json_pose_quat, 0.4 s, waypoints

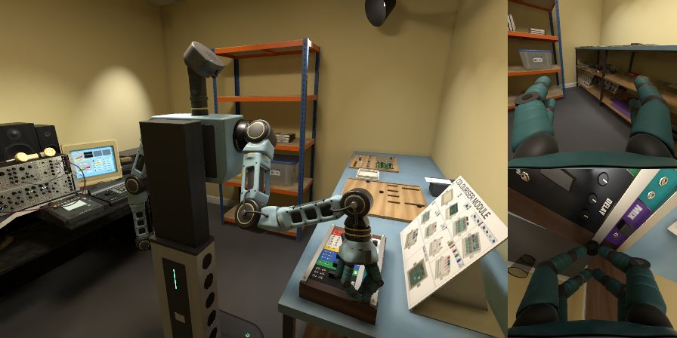R -163 -598 932, -23 -12 -97, 47 -88 0, 14, tips 19 -15 130, 19 15 131, -19 7 128, -19 -7 128. L 205 261 732, 83 -54 10, -55 -84 4, 112, tips 19 66 131, 19 -66 131, -19 -66 131, -19 66 131. Base. Camera -730 -601 1401, 86 42 -28, 44 -90 -2
{"right": {"position": [-0.163, -0.598, 0.932], "rotation": [0.031, 0.962, 0.242, -0.126], "gripper": 0.014, "thumb": [0.019, -0.015, 0.130], "index": [0.019, 0.015, 0.131], "middle": [-0.019, 0.007, 0.128], "ring": [-0.019, -0.007, 0.128]}, "left": {"position": [0.205, 0.261, 0.732], "rotation": [0.225, 0.648, -0.179, 0.706], "gripper": 0.112, "thumb": [0.019, 0.066, 0.131], "index": [0.019, -0.066, 0.131], "middle": [-0.019, -0.066, 0.131], "ring": [-0.019, 0.066, 0.131]}, "base": [0.000, 0.000, 0.000]}

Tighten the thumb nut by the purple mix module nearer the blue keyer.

{"right": {"position": [-0.165, -0.592, 0.931], "rotation": [0.006, 0.990, 0.054, -0.133], "gripper": 0.000, "thumb": [0.019, -0.010, 0.129], "index": [0.019, 0.005, 0.128], "middle": [-0.019, 0.005, 0.128], "ring": [-0.019, -0.006, 0.128]}, "left": {"position": [0.204, 0.261, 0.733]}, "base": [-0.001, 0.000, 0.000]}
